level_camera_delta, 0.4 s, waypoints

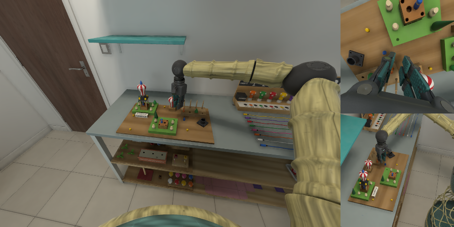R 52 428 632, 0 100 -1, -72 1 69, 22. Camera 553, 0 62 78, 100 0 0

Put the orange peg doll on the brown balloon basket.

R557521547500532500500
